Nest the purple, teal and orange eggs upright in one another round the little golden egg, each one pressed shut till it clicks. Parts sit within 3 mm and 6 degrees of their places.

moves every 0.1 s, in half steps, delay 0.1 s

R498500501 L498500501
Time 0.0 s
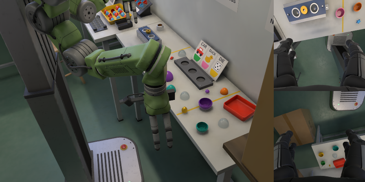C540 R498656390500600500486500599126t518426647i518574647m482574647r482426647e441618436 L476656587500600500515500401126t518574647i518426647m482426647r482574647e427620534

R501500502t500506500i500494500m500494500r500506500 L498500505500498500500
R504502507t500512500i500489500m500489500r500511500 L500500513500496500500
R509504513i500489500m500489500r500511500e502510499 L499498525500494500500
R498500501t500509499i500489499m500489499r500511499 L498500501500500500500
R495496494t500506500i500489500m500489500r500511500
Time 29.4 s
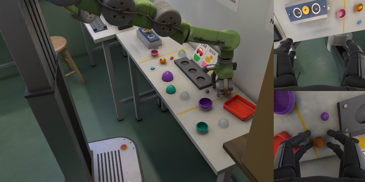C540 R572703479500600500489500599039t518472647i518527647m482528646r482473646e509601458 L476656588500600500516500401126t518574647i518426647m482426647r482574647e428621535

R496498497 L497500499
R496502497e497504499 L497504499
R496506497e496508500 L497506499
R495504498e497506499 L499504498
Re500500500
hold
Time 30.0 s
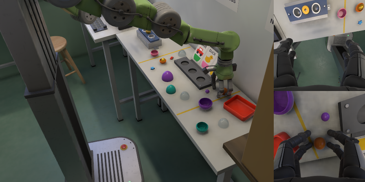C540 R572704479500600500489500599039t518472647i518527647m482528646r482473646e509602458 L476657588500600500516500401126t518574647i518426647m482426647r482574647e428622535

hold
Rm500499500r500501500
Rm500498501r500502501
hold
Rm500498501r500502501
Rm500497501r500503501
Rm500496500r500503500
Rm500496500r500504500
Rm500495500r500504500
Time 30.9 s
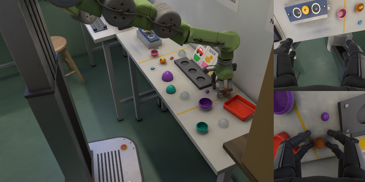C540 R572704479500600500489500599039t518472647i518527647m482524648r482476648e509602458 L476657588500600500516500401126t518574647i518426647m482426647r482574647e428622535

Rm500495499r500504500
Rm500495499r500505499
hold
hold
hold
R496490497e484520495
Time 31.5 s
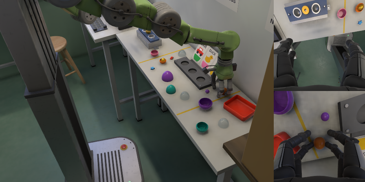C540 R572704479500600500489500599039t518472647i518527647m482522648r482478648e509602458 L476657588500600500516500401126t518574647i518426647m482426647r482574647e428622535

R495478498e468544489
R494462501e461550488
R491446504
R479432517
R466428530
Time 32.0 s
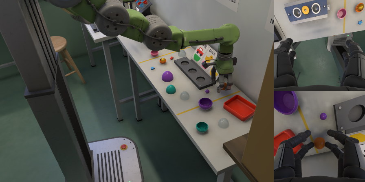C540 R571695479500600500489500599039t518472647i518527647m482522648r482478648e501612456 L476657588500600500516500401126t518574647i518426647m482426647r482574647e428622535

R448442552
R433460571
R423478583
R421486584
R421492584
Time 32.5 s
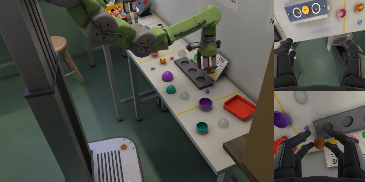C540 R555684496500600499489501599039t518472647i518527647m482522648r482478648e488620459 L476657588500600500516500401126t518574647i518426647m482426647r482574647e428622535

R421494584
R423498583
R423498583
R422498581503500501500
R422498581
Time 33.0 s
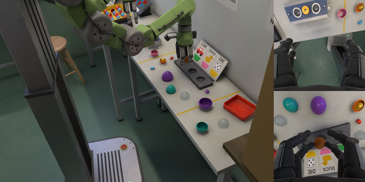C540 R535683518500600499489501599039t518472647i518527647m482522648r482478648e477623467 L476657588500600500516500401126t518574647i518426647m482426647r482574647e428622535

R420500582
R424500580
R433500571
R442502560
R456502546
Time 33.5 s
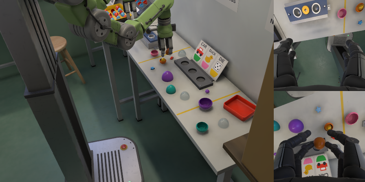C540 R515683539500600500490500599039t518472647i518527647m482522648r482478648e470622475 L476657589500600500516500401126t518574647i518426647m482426647r482574647e428622535

R467502532 L498498496
R478504518
R487506509
hold
hold
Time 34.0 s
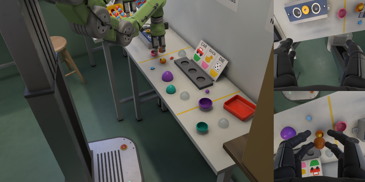C540 R509685546500600500489500599039t518472647i518527647m482522648r482478648e468621480 L476657588500600500516500401126t518574647i518426647m482426647r482574647e428622535

hold
R501522497
R502544499
R501550497
R501542497
R499534498
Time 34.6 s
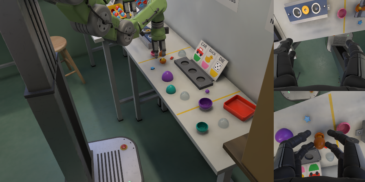C540 R509692546500600500489500599039t518472647i518527647m482522648r482478648e469621480 L476657588500600500516500401126t518574647i518426647m482426647r482574647e428622535

R499526498
R499518498
R498514496
hold
R499500498
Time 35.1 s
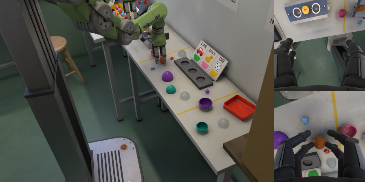C540 R509699546500600500489500599039t518472647i518527647m482522648r482478648e469621481 L476657588500600500516500401126t518574647i518426647m482426647r482574647e428622535

hold
hold
Rm500504500r500496500
hold
hold
Rm500503500r500497500
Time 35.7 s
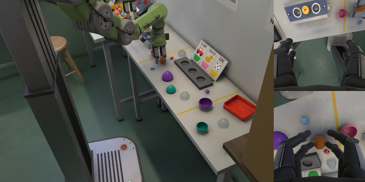C540 R509699546500600500489500599039t518472647i518527647m482524648r482475648e469621481 L476657588500600500516500401126t518574647i518426647m482426647r482574647e428622535

Rm500502499r500498499
hold
Rm500501499
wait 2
R499494498t500506500i500495500m500494500r500506500
R499488498
R499484498i500495500
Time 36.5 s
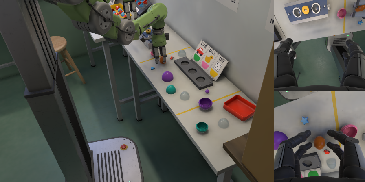C540 R509699546500600500489500599037t518473647i518527647m482527647r482473647e469621481 L476657588500600500516500401126t518574647i518426647m482426647r482574647e428622535

R496484497t500506500i500495500m500494500r500506500
R496486497t500505500i500495500m500494500r500506500
R498486496t500506500i500495500m500494500r500506500
R499486498t500506500i500495500m500494500r500506500
R499490498t500505500i500495500m500494500r500506500
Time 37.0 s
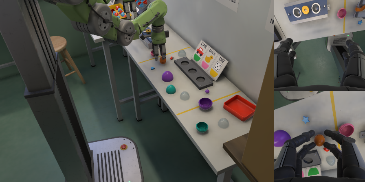C540 R509695546500600500489500599020t518483647i518519647m482518647r482482647e469621480 L476657588500600500516500401126t518574647i518426647m482426647r482574647e428622535

R497492499t500505500i500495500m500494500r500506500
Rt500505500i500495500m500494500r500506500
Rt500505500i500495500m500494500r500506500
R498504496t500505500i500495500m500494500r500506500
R497512495t500505500i500495500m500495500r500506500
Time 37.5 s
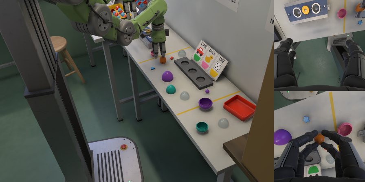C540 R509694546500600500489500599005t518491647i518512647m482509647r482490647e469621480 L476657588500600500516500401126t518574647i518426647m482426647r482574647e428622535

R496520493i500495500m500498500r500502500
R493530490i500495500m500499499r500502499
R492540488t500503498i500496498m500493497r500506497
R491544487t500506497i500492496m500489496r500511496
R491542487t500504498i500496497m500492498r500508498
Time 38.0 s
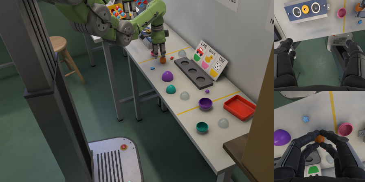C540 R509695546502600502490499599000t518494647i518508647m482508647r482492646e468621480 L475657588500600500516500401126t518574647i518426647m482426647r482574647e428622535

R493542486
hold
hold
R495518489
R497498495t500497500i500501500m500499500r500502500
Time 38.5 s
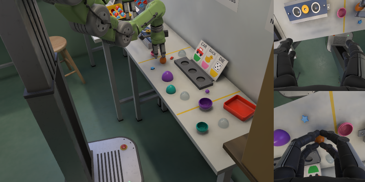C540 R509695546504600502490498599000t518495646i518508646m482508646r482491646e468622480 L475657588500600500516500401126t518574647i518426647m482426647r482574647e428622535

R499492498t500485500i500512500m500511500r500490500
Rt500484500i500518500m500519500r500482500
R498500496t500481500i500518500m500519500r500481500
R497510495
R496518496r500494500
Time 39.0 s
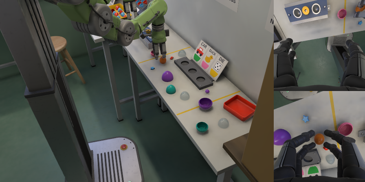C540 R510695546500600500489500599027t518479647i518522646m482522647r482479647e469621480 L476657589500600500516500401126t518574647i518426647m482426647r482574647e428622535

R498520496
R500516500
R500512500
R499506498
hold
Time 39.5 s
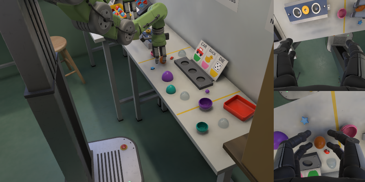C540 R509699546500600500489500599039t518473647i518528646m482527646r482473646e469621481 L476657588500600500516500401126t518574647i518426647m482426647r482574647e428622535

hold
Rm500497501r500502501
Rm500498501
Rm500498501
Rm500497500r500503500
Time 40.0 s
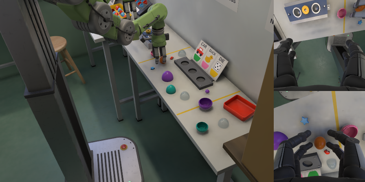C540 R509699546500600500489500599039t518473647i518528646m482526647r482474647e469621481 L476657588500600500516500401126t518574647i518426647m482426647r482574647e428622535

Rm500496500r500504500
Rm500496500
Rm500496500r500504500
Rm500496500r500504500
Rm500495499
hold
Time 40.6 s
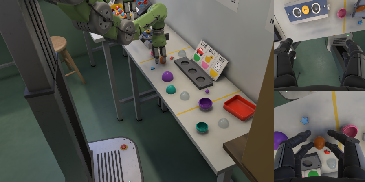C540 R509699546500600500489500599039t518473647i518528646m482522648r482477648e469621481 L476657588500600500516500401126t518574647i518426647m482426647r482574647e428622535

Rm500496499r500504499
hold
hold
R498492496
R498482496
R500466491
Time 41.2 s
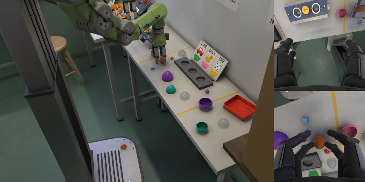C540 R509699546500600500489500599039t518473647i518528646m482522648r482477648e469621481 L476657588500600500516500401126t518574647i518426647m482426647r482574647e428622535

R500454482
R506450462
R510452439
R517464416
R521476403
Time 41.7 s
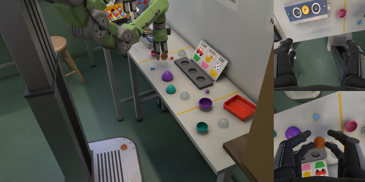C540 R511687536500600501489499599039t518473647i518528646m482522648r482477648e467625474 L476657588500600500516500401126t518574647i518426647m482426647r482574647e428622535

R520488396
R519492395
R521496394
R521498394
R521498394
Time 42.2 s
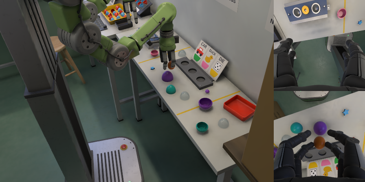C540 R518684509500600501490499599039t518473647i518528646m482522648r482477648e462631457 L476657588500600500516500401126t518574647i518426647m482426647r482574647e428622535

R521498394
R521500394497498499500
R521500394
R522498395
R521500394
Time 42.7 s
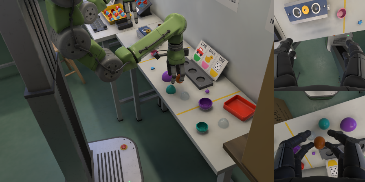C540 R524684482500600501489499599039t518473647i518528646m482522648r482477648e457633445 L476657588500600500516500401126t518574647i518426647m482426647r482574647e428622535

R522500395
R520502396
R522500395
R521502394
R521502394
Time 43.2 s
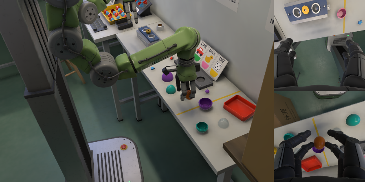C540 R530684455500600501489499599039t518473647i518528646m482522648r482477648e455633439 L476657588500600500516500401126t518574647i518426647m482426647r482574647e428622535

R521502398
R517502409
R515502421
R511502441
R508504458
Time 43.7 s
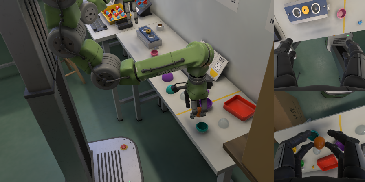C540 R536685431500600501489499599039t518473647i518528646m482522648r482477648e459633435 L476657588500600500516500401126t518574647i518426647m482426647r482574647e428622535

R505506473
R501504484
R499502494
hold
hold
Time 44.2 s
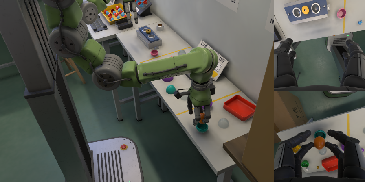C540 R537686426500600500489500599039t518473647i518528646m482522648r482477648e460632434 L476657588500600500516500401126t518574647i518426647m482426647r482574647e428622535

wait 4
R498500501
hold
R498498501
hold
Re497506499
hold
R500512500
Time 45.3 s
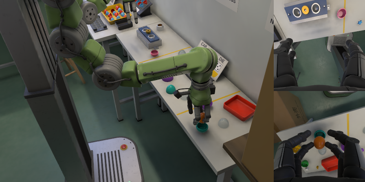C540 R537686426500600500489500599039t518473647i518528646m482522648r482477648e460633434 L476657588500600500516500401126t518574647i518426647m482426647r482574647e428622535

R499532503
R500542504
R501542502
R500534500
R498526501
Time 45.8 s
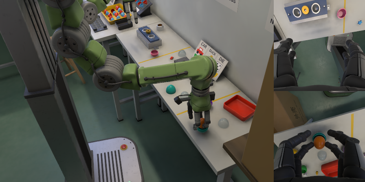C540 R537695427500600500489500599039t518473647i518528646m482522648r482477648e460634434 L476657588500600500516500401126t518574647i518426647m482426647r482574647e428622535

R498516501
R497508499
R497502499
hold
R498500501
hold
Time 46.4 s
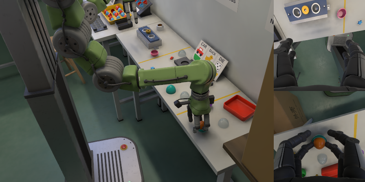C540 R537698427500600500489500599039t518473647i518528646m482522648r482477648e460635434 L476657588500600500516500401126t518574647i518426647m482426647r482574647e428622535

hold
Rm500504500r500497500
Rm500503500r500496500
hold
Rm500503500r500498500
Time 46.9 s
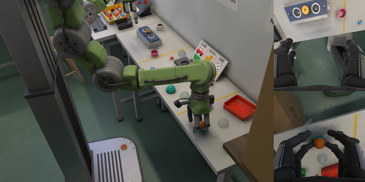C540 R537698427500600500489500599039t518473647i518528646m482524648r482476648e460635434 L476657588500600500516500401126t518574647i518426647m482426647r482574647e428622535

Rm500502499r500500499
Rr500500499
Rm500500499
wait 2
R499490498m500502500r500498500
R498482501
R495472509500502500500
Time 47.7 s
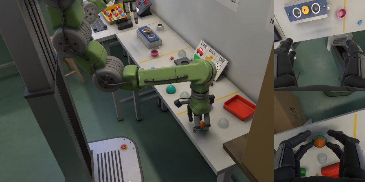C540 R537697427500600500489500599039t518473647i518528646m482527647r482473647e460635434 L476657588500600500516500401126t518574647i518426647m482426647r482574647e428622535

R492466520
R487472542500504500500
R479486566500504500500
R475494584500504500500
R470498593500504500500
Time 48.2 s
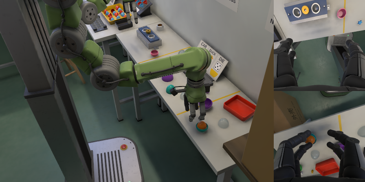C540 R534691438500600500491500600039t518473647i518528646m482528647r482472647e457635436 L476657588500600500516500401126t518574647i518426647m482426647r482574647e428622535

R471500595502506499500
R471502595
R473500594503504501500
R473500594503506501500
R473500594
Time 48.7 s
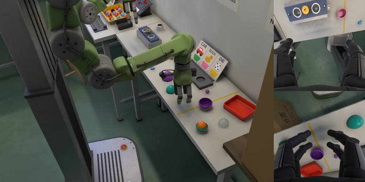C540 R526692463500600500496500600039t518473647i518528646m482528647r482472647e453636439 L476657588500600500516500401126t518574647i518426647m482426647r482574647e428622535

R472500592502504499500
R474500582502504499500
R478502569503504501500
R484502553503504501500
R487504537501504502500
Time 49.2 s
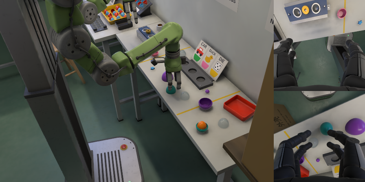C540 R520692485501600500500500600039t518473647i518528646m482528647r482472647e454636443 L476657588500600500516500401126t518574647i518426647m482426647r482574647e428622535

R494506523
R495506512502502499500
hold
R497500499
hold
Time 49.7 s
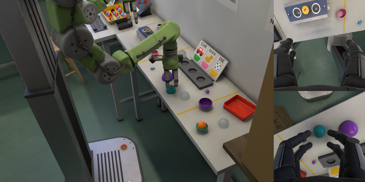C540 R518693489501600500502500600039t518473647i518528646m482528647r482472647e455636445 L476657588500600500516500401126t518574647i518426647m482426647r482574647e428622535

hold
R499516498
R499532498
R497538499
R497536499500500500500
R497528499
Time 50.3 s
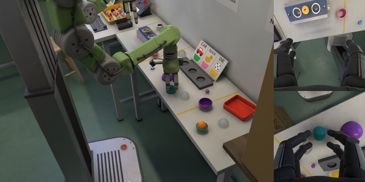C540 R518699489500600500502500600039t518473647i518528646m482528647r482472647e455636445 L476657588500600500516500401126t518574647i518426647m482426647r482574647e428622535

R499520498
R500512500
R499508498
hold
hold
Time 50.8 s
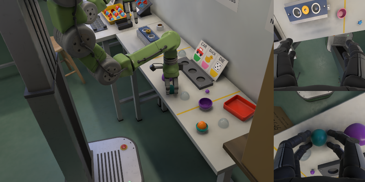C540 R518704489500600500502500600039t518473647i518528646m482528647r482472647e455637445 L476657588500600500516500401126t518574647i518426647m482426647r482574647e428622535

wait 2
Rt500503500i500498500m500497500r500504499
Rt500505500i500496500m500494500r500506499
hold
Rt500505500i500496500m500494500r500505500
Rt500505500i500496500m500494500r500504500
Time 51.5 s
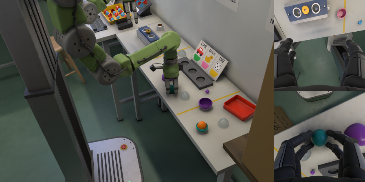C540 R519704489500600500502500600031t518477647i518524646m482523647r482477646e455637445 L476657588500600500516500401126t518574647i518426647m482426647r482574647e428622535

Rt500502500i500496500m500494500r500504500
Rt500499500i500501500m500500499r500505500
Rt500504499i500495499m500493498r500505499
R497500499t500511496i500487496m500486494r500513495
Rt500513496i500484495m500482494r500514495
